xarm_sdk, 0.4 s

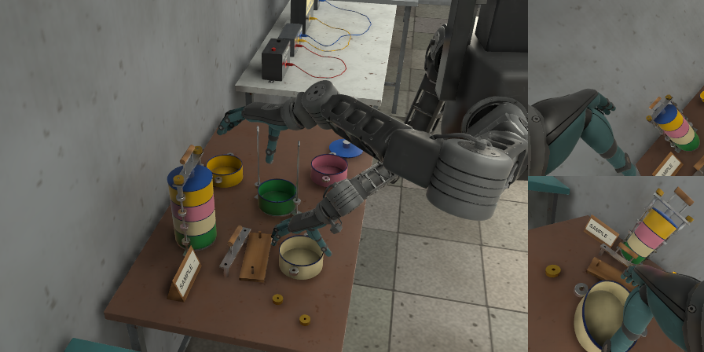R 426 48 62, 0 -1 -100, 97 -24 0, 96, tips 15 -31 112, 22 124 112, 4 124 113, -12 125 110. L 550 158 475, 41 -8 -91, -82 40 -41, 96, tips 15 12 123, 21 -106 124, 4 -106 125, -13 -107 122. Base. Camera 430 1193 1125, 7 -81 -58, -100 -8 -1
right.set_servo_cartesian([425.7, 48.3, 62.3, 179.8, 0.3, 76.2])
right.set_gripper_position(850)
right.move_thumb(15.1, -30.8, 111.8)
right.move_index(21.6, 123.8, 111.7)
right.move_middle(4.3, 124.3, 113.3)
right.move_ring(-12.4, 124.6, 109.9)
left.set_servo_cartesian([550.3, 157.7, 475.0, -155.7, 5.9, -113.4])
left.set_gripper_position(850)
left.move_thumb(15.0, 12.0, 123.1)
left.move_index(21.1, -105.7, 124.2)
left.move_middle(4.0, -106.2, 125.3)
left.move_ring(-12.5, -106.9, 121.5)
base.move(0.0, 0.0, 0.0)

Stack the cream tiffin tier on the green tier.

right.set_servo_cartesian([425.7, 48.4, 45.6, 179.7, 0.3, 76.2])
right.move_thumb(15.1, -30.7, 111.8)
right.move_middle(4.3, 124.5, 112.9)
left.set_servo_cartesian([550.6, 157.7, 475.2, -155.7, 5.9, -113.4])
left.move_thumb(15.0, 11.9, 123.1)
base.move(0.0, -0.1, 0.0)
